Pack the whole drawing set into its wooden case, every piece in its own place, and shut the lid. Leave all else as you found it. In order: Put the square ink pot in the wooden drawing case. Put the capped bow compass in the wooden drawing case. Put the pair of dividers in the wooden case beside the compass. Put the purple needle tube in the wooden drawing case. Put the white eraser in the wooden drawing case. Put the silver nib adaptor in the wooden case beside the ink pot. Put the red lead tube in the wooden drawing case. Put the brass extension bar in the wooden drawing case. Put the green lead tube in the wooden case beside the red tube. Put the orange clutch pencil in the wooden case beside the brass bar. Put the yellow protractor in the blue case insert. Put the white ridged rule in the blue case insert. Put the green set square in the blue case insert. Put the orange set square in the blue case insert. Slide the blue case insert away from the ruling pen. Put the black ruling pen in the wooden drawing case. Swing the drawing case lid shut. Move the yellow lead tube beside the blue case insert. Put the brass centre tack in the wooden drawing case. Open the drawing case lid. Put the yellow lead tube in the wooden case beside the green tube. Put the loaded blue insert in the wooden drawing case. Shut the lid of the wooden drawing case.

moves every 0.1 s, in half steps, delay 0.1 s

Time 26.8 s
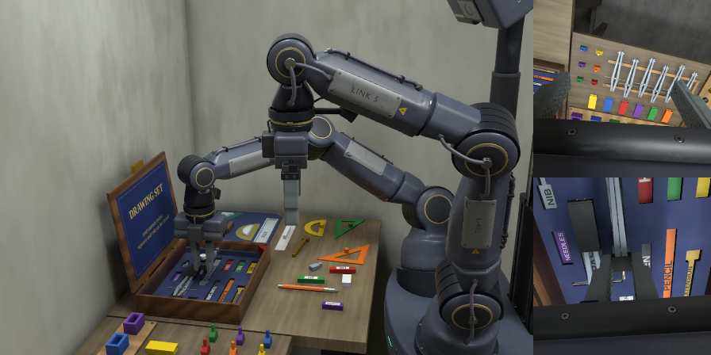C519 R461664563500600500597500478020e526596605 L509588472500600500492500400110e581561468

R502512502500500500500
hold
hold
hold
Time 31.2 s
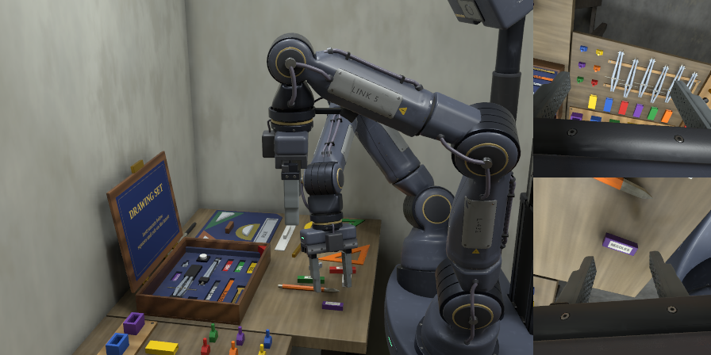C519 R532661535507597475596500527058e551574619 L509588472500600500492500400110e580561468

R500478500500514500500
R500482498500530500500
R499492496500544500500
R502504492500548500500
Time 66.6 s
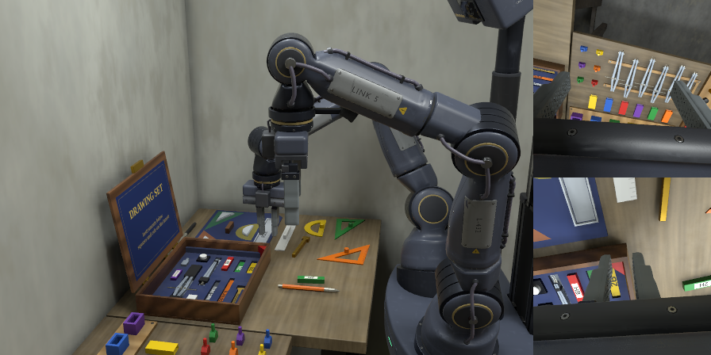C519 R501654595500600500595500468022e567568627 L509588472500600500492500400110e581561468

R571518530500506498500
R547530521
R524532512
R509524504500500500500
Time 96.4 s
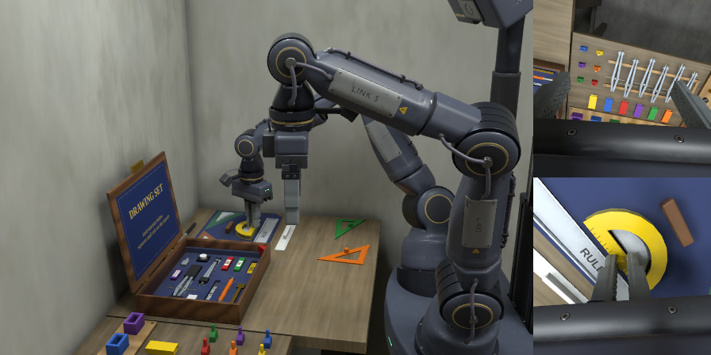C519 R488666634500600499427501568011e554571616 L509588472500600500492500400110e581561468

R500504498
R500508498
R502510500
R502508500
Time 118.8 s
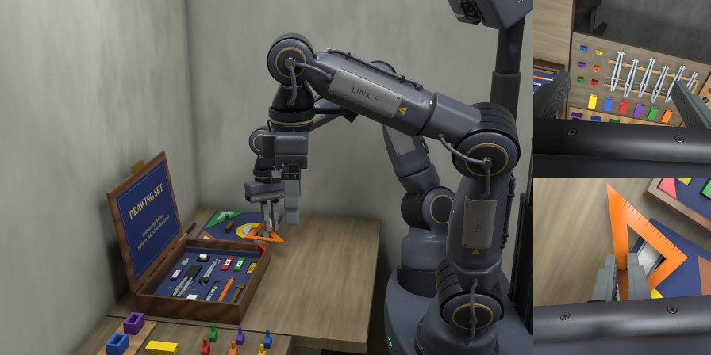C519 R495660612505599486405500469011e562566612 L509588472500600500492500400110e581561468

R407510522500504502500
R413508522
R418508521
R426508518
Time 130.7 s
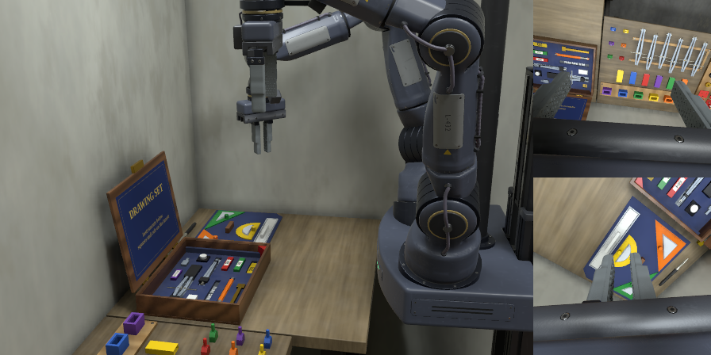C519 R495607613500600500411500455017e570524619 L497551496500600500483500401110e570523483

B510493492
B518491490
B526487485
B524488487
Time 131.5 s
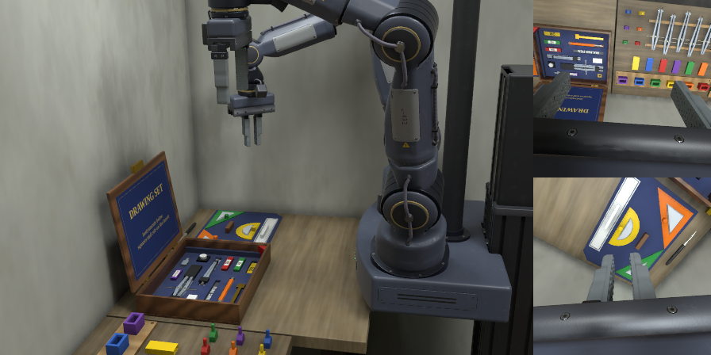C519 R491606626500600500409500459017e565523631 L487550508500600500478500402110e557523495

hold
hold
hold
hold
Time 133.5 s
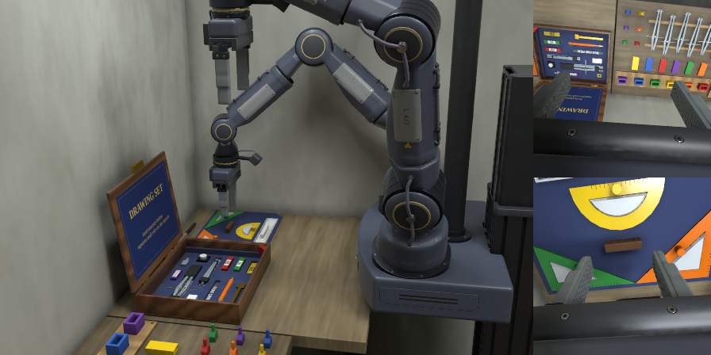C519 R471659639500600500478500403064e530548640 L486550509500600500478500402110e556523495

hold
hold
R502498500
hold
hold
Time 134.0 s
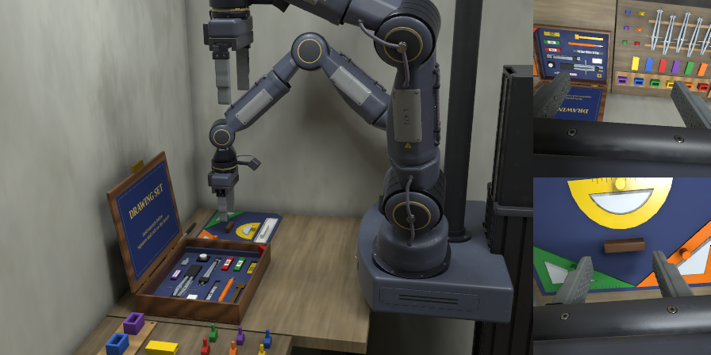C519 R470660640500600500479500402064e529550640 L486550509500600500478500402110e556523495

hold
R504502499
R505508497
R507518495500502502500
R507526495
R507530495
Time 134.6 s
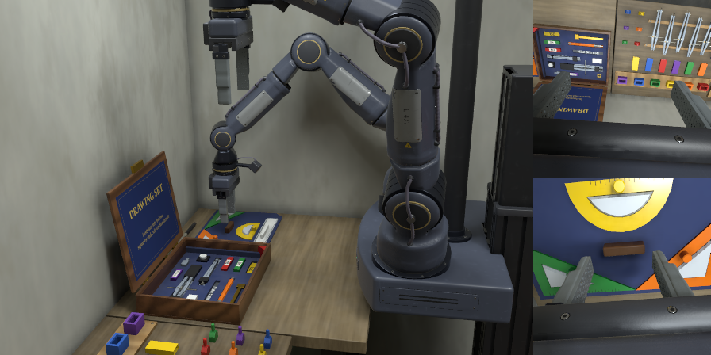C519 R471663639500600500478500402064e528551640 L486550509500600500478500402110e556523495

R505530497
R502522498
R502514500
hold
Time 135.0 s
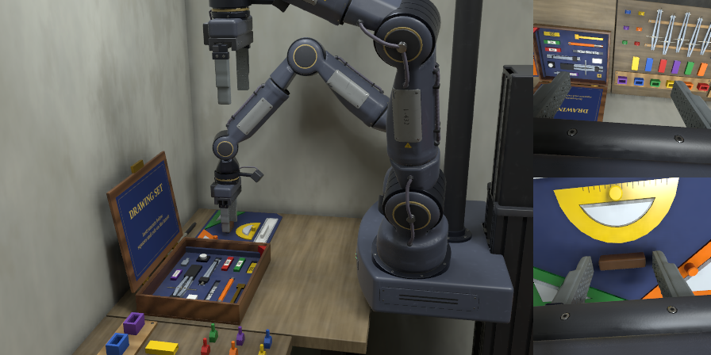C519 R471669638500600500478500402064e526553639 L486550509500600500478500402110e556523495

hold
hold
R502498500500500500475
hold
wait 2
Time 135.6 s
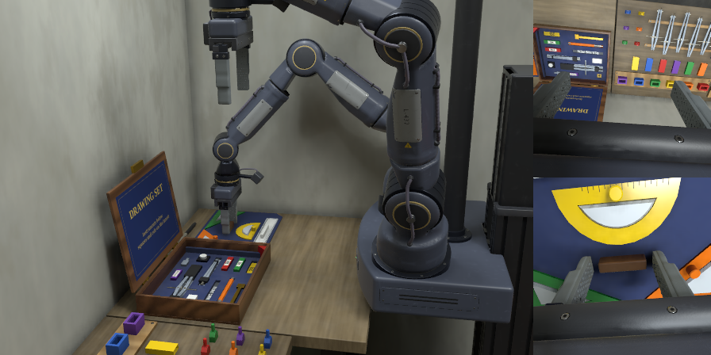C519 R471669638500600500478500402063e526554639 L486550509500600500478500402110e556523495

hold
hold
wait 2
R502494500
R502488500
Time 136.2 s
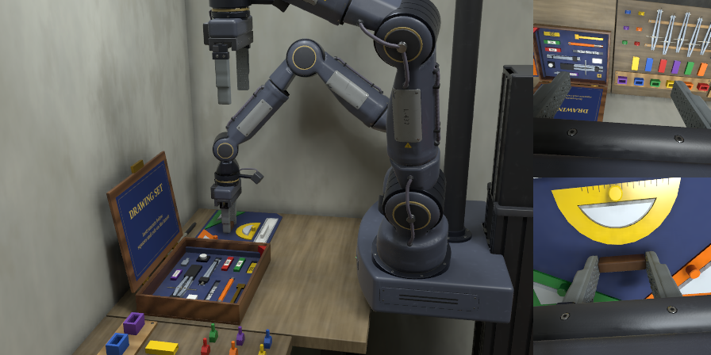C519 R471669638500600500478500402049e526553639 L486550509500600500478500402110e556523495

R506482499
R513484497
R526486495
R537490492
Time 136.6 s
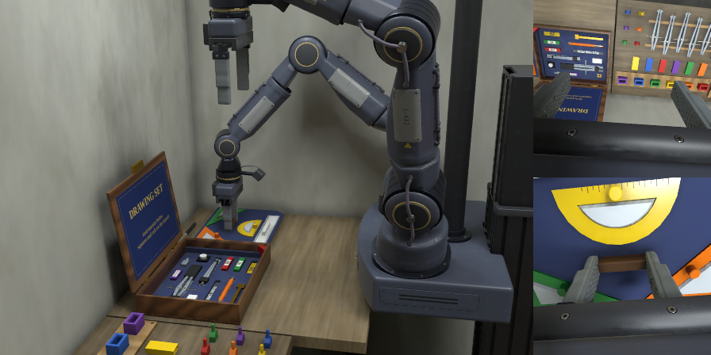C519 R474667638500600500478500402049e528551639 L486550509500600500478500402110e556523495

R547492490
R554496489
R554500489
R547504490
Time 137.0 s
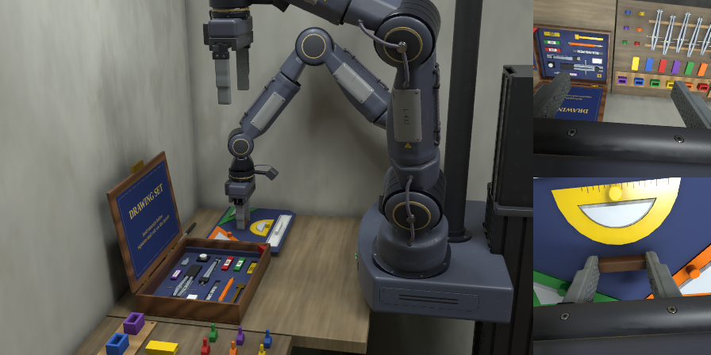C519 R484666636499600500478500402049e532546639 L486550509500600500478500402110e556523495

R534506493
R521508497
R511508498
R504508499
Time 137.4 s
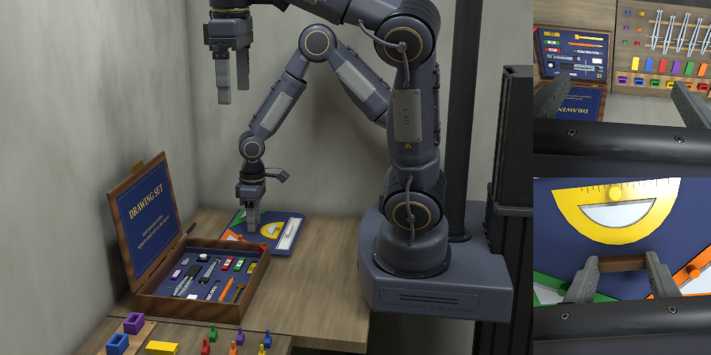C519 R489668635499600500478500402049e533545638 L486550509500600500478500402110e556523495

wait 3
R502498500500500500510
R502498500500500500506
hold
R502498500
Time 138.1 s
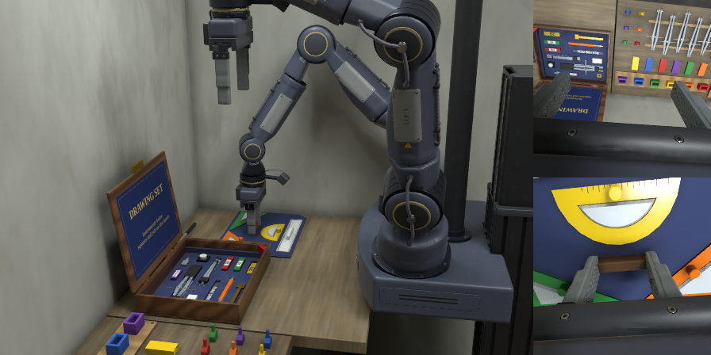C519 R489669635500600500478500402049e533545638 L486550509500600500478500402110e556523495

hold
hold
R500492500
R498478502
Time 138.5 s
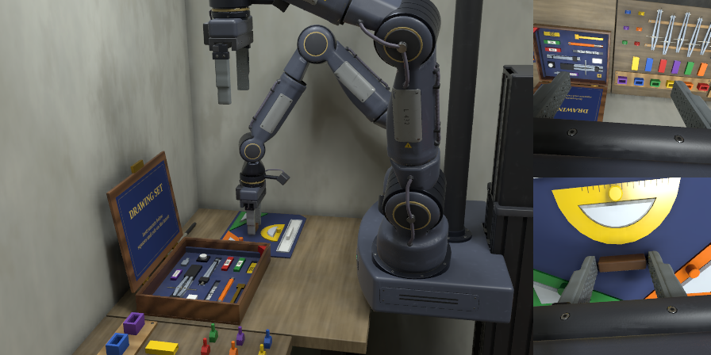C519 R488669635500600500478500402055e533545638 L486550509500600500478500402110e556523495

R481468504
R452468506
R424476510501500504481
R405486512503500515500
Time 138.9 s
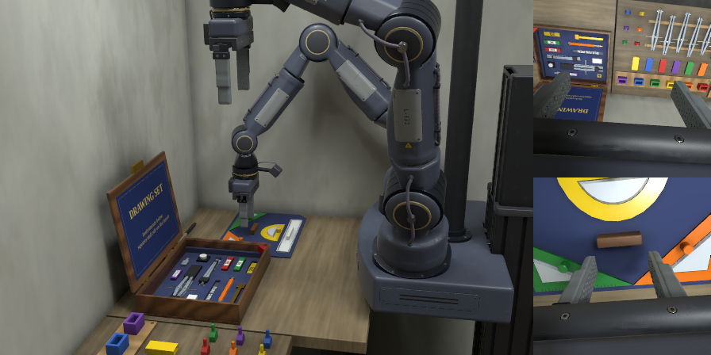C519 R482663635499600500478500402055e534544638 L486550509500600500478500402110e556523495

R398492514508500530500
R400492515511500550500
R401490513513500552500
R401490511510500539500
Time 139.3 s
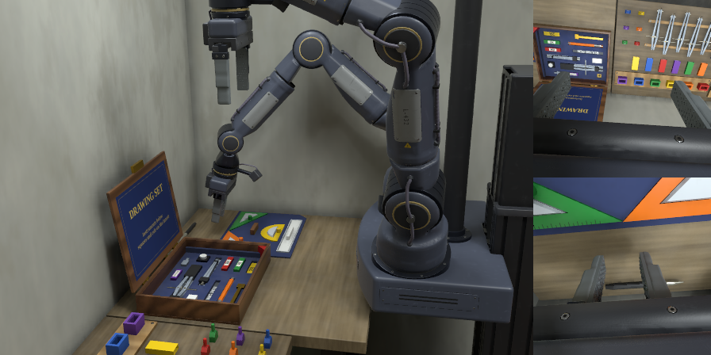C519 R458661639471596507478500402036e529548634 L486550509500600500478500402110e556523495

R406492510505500522500
R417494512502500511500
R439498509
R459502507
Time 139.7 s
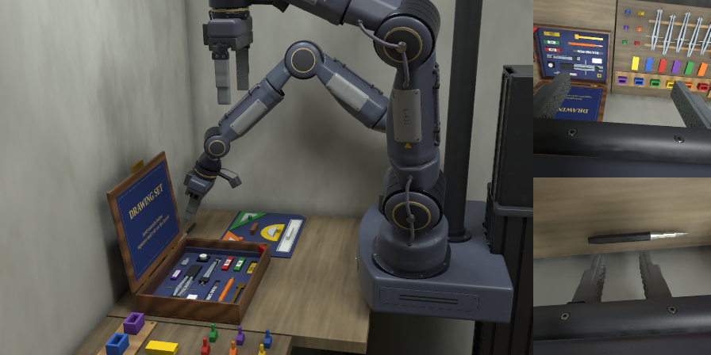C519 R441660641462592509478500403036e523555634 L486550509500600500478500402110e556523495

R479504502
hold
hold
hold
R504512499500502500500
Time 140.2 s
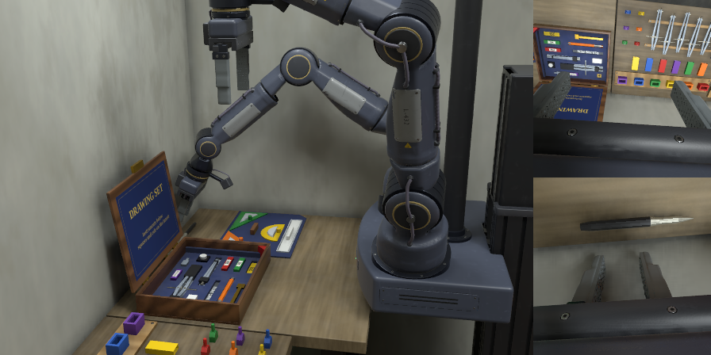C519 R438661641462592509478500402036e521558634 L486550509500600500478500402110e556523495

R507526497
R509536496500502500500
R507534497
R504528499500502500500
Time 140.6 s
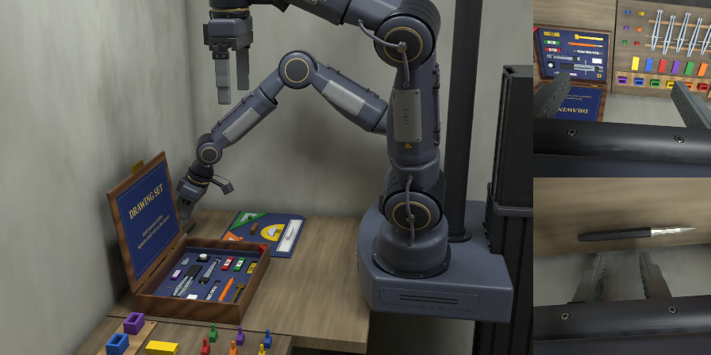C519 R439667640462592509477500403036e519561632 L486550509500600500478500402110e556523495

R504518501
R510506500
R519502496
R524498495
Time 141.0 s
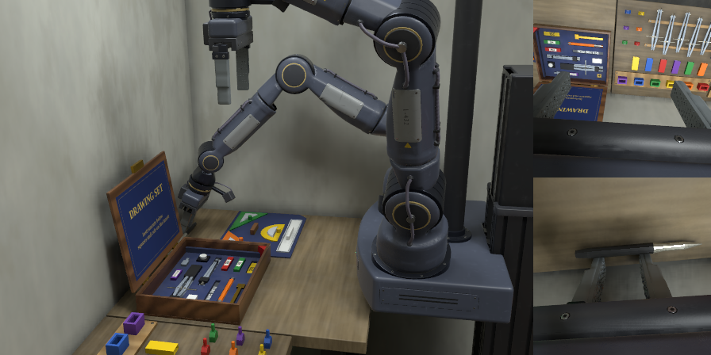C519 R440670640462592510476500403036e519562632 L486550509500600500478500402110e556523495

R526498494
R524496495
R522498495
R521498497
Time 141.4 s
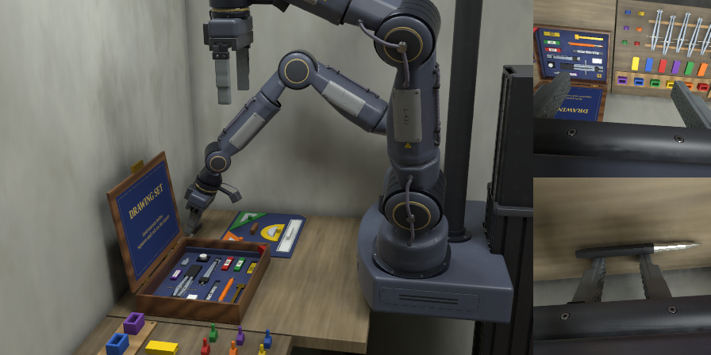C519 R445670639462592510476500403036e521558630 L486550509500600500478500402110e556523495

R517498496
R511498498
hold
hold
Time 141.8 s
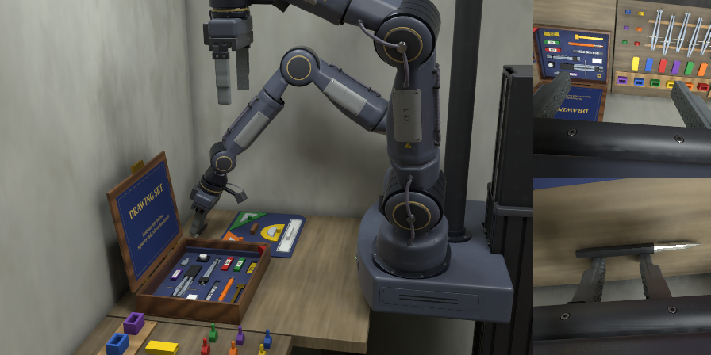C519 R448670638462592510476500403036e521557630 L486550509500600500478500402110e556523495

hold
R502484498
R502466498500502500500
R502446500498518498500
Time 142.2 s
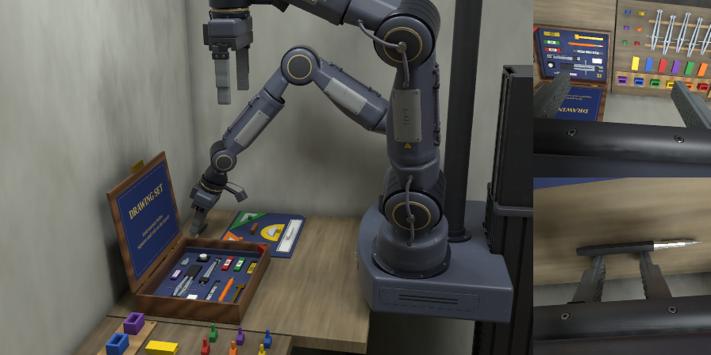C519 R448667638462592510476500403036e523555630 L486550509500600500478500402110e556523495

R502434502496538491489
R502430500493558486500
R506436501491570484500
R508442502489578485500
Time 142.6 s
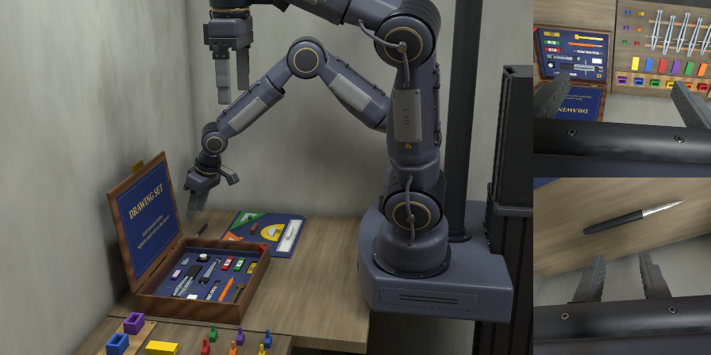C519 R448655638473595516448499415036e525551624 L486550509500600500478500402110e556523495

R512448503487580487500
R516454503484576488500
R520460504482574490500
R519482506481572492500
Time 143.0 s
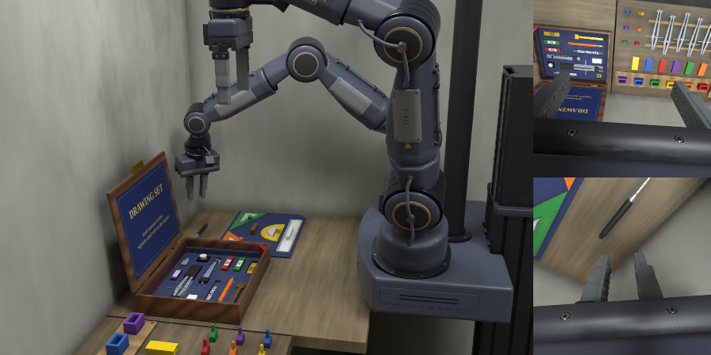C519 R450644639493599515408499461025e524551619 L486550509500600500478500402110e556523495

R515508505483570494500
R509536504482570498500
R506554501484570500500
R504564501487550501500
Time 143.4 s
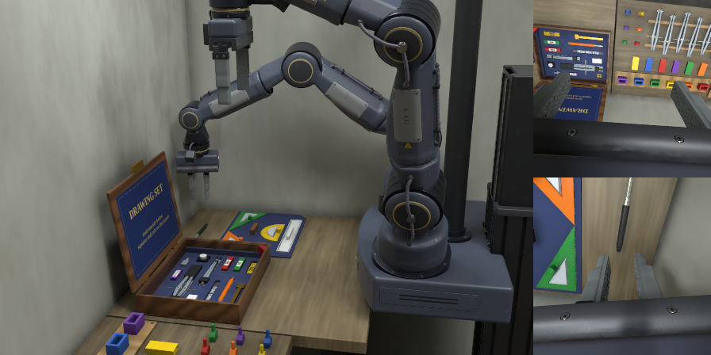C519 R452648639500600505400500505025e522555621 L486550509500600500478500402110e556523495

R502564500493528503500
R502550500496512501500
R502530500
R502514500
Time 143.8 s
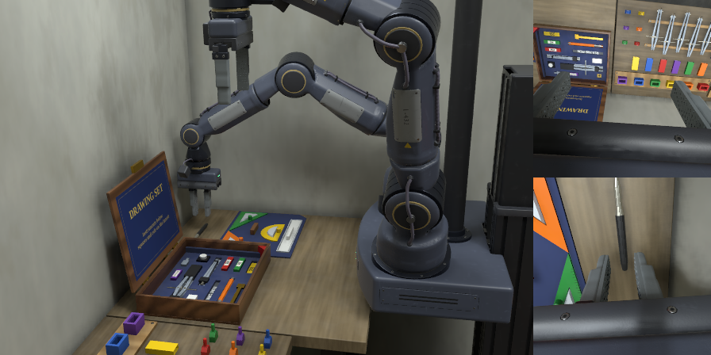C519 R452661639500600500403500524025e518562622 L486550509500600500478500402110e556523495

hold
hold
hold
R502512500
R502526500
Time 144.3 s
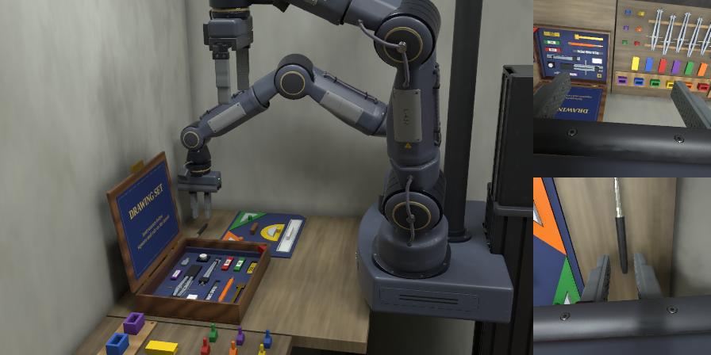C519 R452662639500600500403500524025e517562622 L486550509500600500478500402110e556523495

R502536500
R500534500
R502528500
R502516500
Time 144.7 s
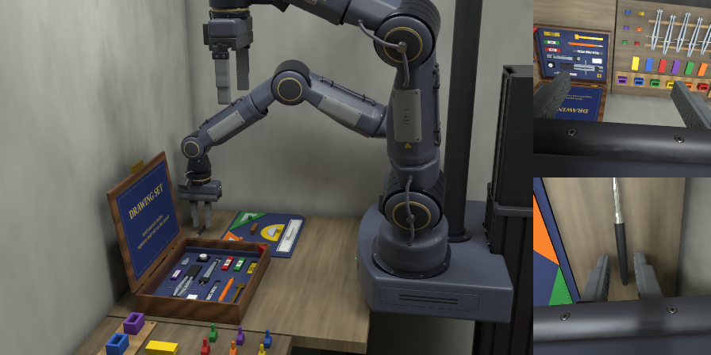C519 R452669639500600500403500524025e515566623 L486550509500600500478500402110e556523495

R502506500
hold
R502500500502500500481
hold
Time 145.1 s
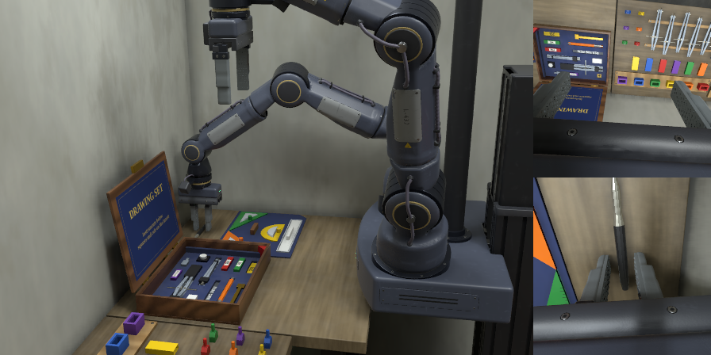C519 R452670639500600500403500524025e515567622 L486550509500600500478500402110e556523495

R502498500
hold
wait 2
R502498500500500502497
R502498500500500502497
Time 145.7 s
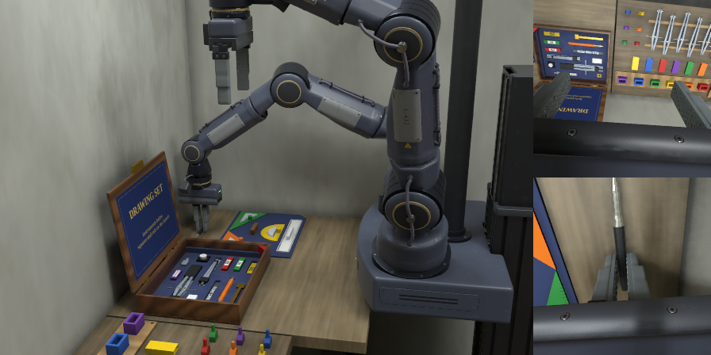C519 R452670639500600501403500524010e515567622 L486550509500600500478500402110e556523495

R502498500500500500497
R502500500500500500497
hold
hold
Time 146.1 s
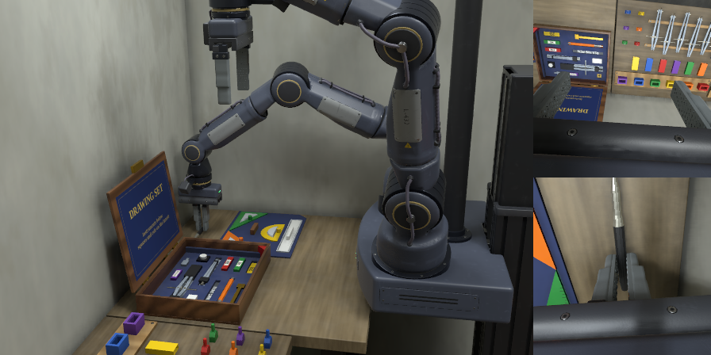C519 R452670639500600501403499524010e515567622 L486550509500600500478500402110e556523495

hold
R502484500
R502466500
R502440498
R507426495
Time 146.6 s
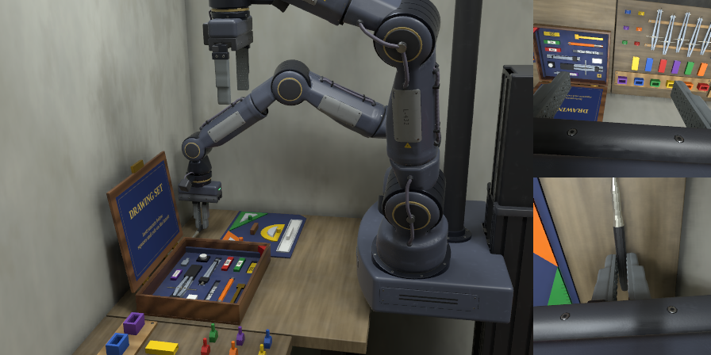C519 R452666639499600501403499524010e517563622 L486550509500600500478500402110e556523495

R522432482
R538454466
R546478441500498498500
R545490418
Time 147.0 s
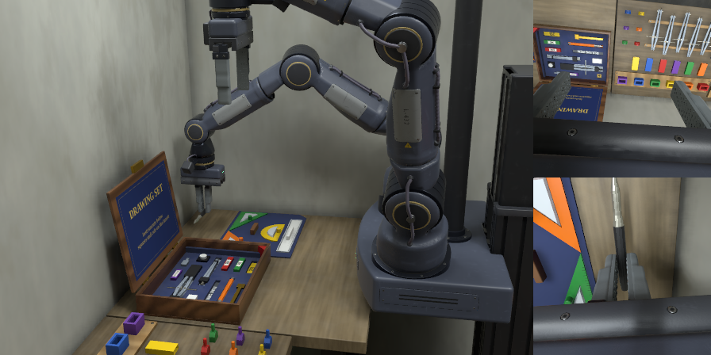C519 R457654634499600501403499524010e523553618 L486550509500600500478500402110e556523495

R533498397
R522500384
R512500374500498500500
R509500375
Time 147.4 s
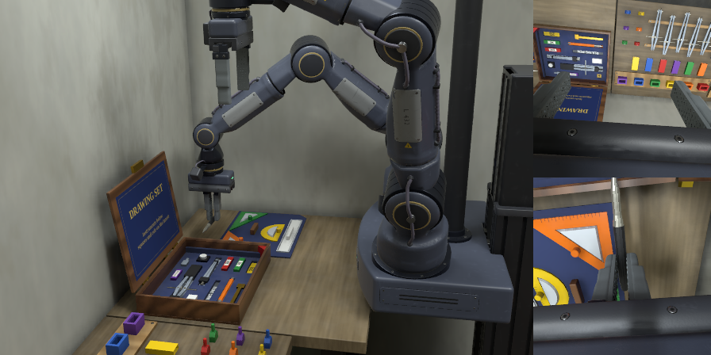C519 R463654612500600501403500523010e527550604 L486550509500600500478500402110e556523495

R509498375
R509498375498498502500
R508498371
R509500375
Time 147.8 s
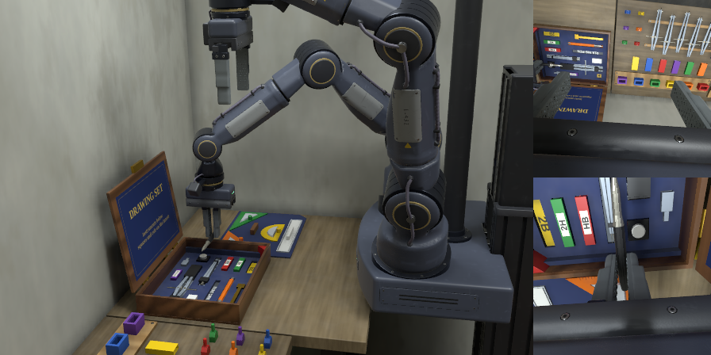C519 R465654585500600501402499522010e530552591 L486550509500600500478500402110e556523495

R509504379
R508510383500498500500
R506526409
R506540436
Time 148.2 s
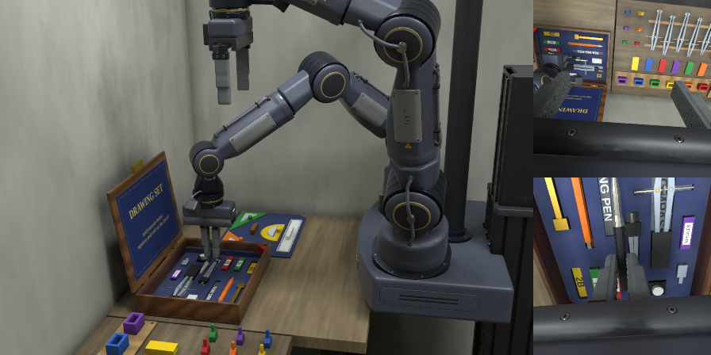C519 R466655563500600501402499521010e531557581 L486550508500600500478500402110e556523495

R505542470
R503536488
R500526498
R502520500
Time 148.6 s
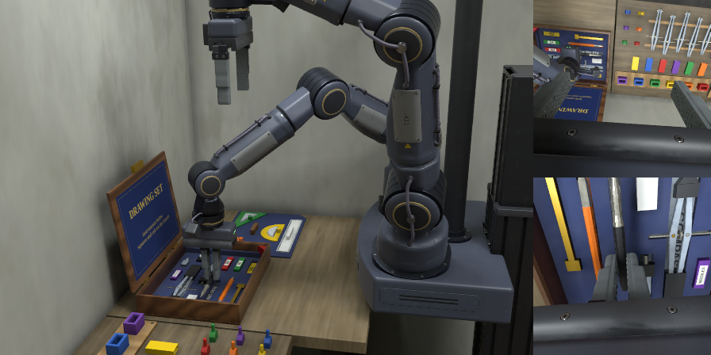C519 R466664554500600501402499521010e530565575 L486550509500600500478500402110e556523495

hold
hold
hold
R502498502
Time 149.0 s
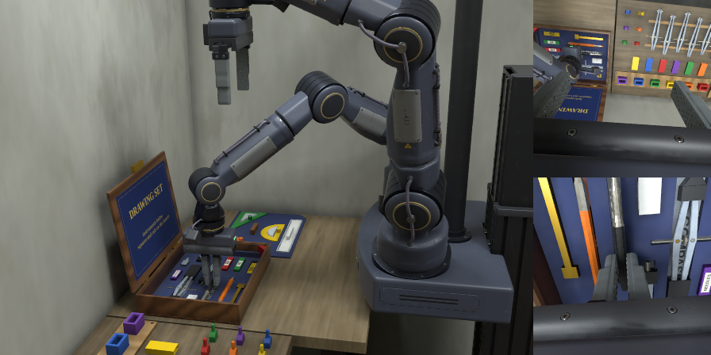C519 R466666554500600501402499521010e530565575 L486550508500600500478500402110e556523495

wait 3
R502498498500502500500
R505498495
R505500495
R505502497
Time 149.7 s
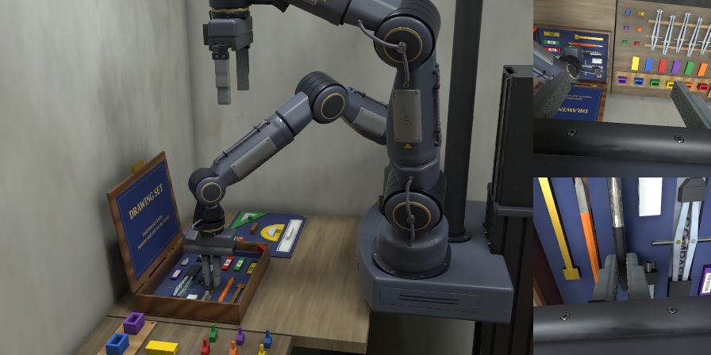C519 R467666553500600501402499522010e530566575 L486550508500600500478500402110e556523495

R502506500
R502508500
R502508502
R502506500
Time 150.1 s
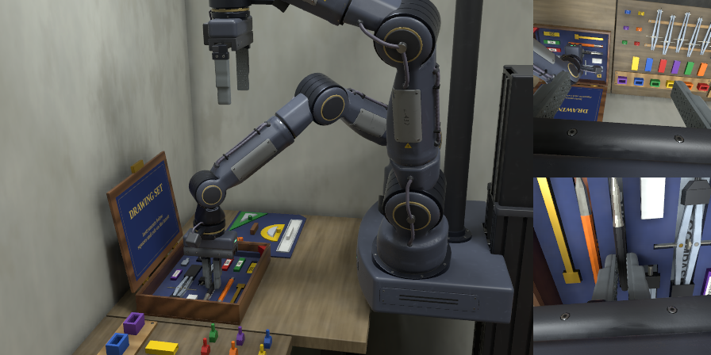C519 R467668553500600501402500522010e529567574 L486550509500600500478500402110e556523495

R502504502
hold
hold
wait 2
R502498502500502500510
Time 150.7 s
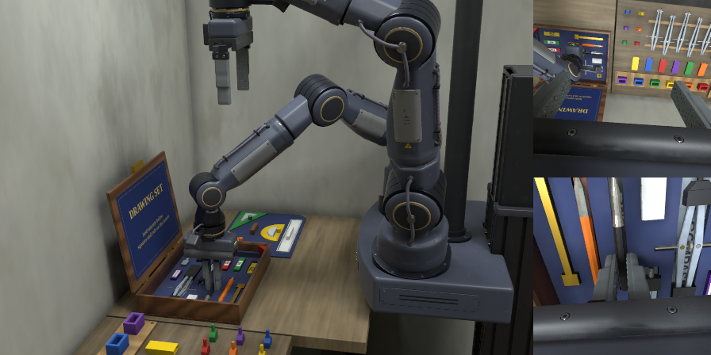C519 R467669553500600501402500522010e529567575 L486550508500600500478500402110e556523495

R502498502500502500506
R502498500
hold
hold
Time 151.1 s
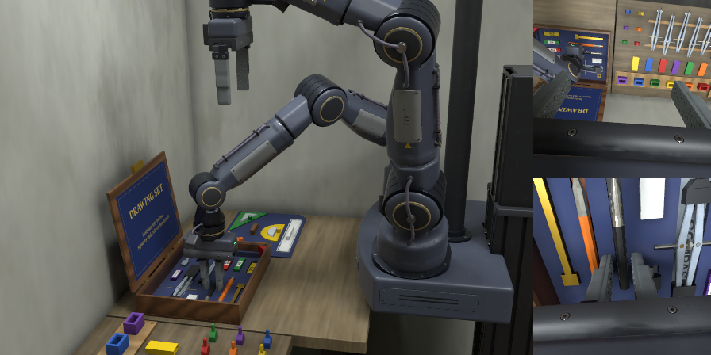C519 R467669553500600501403500523020e529567575 L486550509500600500478500402110e556523495

hold
R503492503 L499502506500500500460
R503480505 L491508514500500502460
R507468522 L476518534501500504460
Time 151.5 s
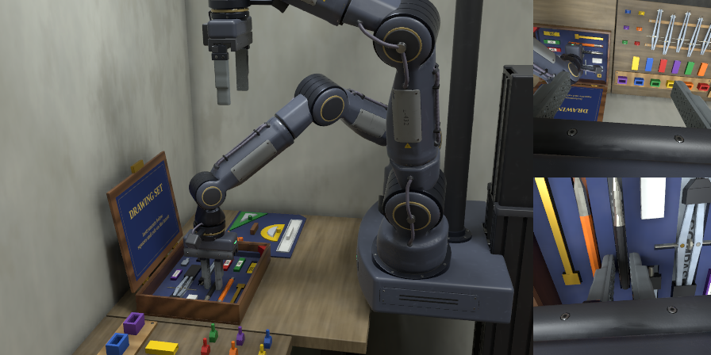C519 R467667554500600501403500523016e530566575 L485551509500600500478500402109e556524495

R518462549 L458532552501500506500
R526462576 L442542567502500509470
R532462597 L431552579503500513500
R535466608 L428554586505500515500
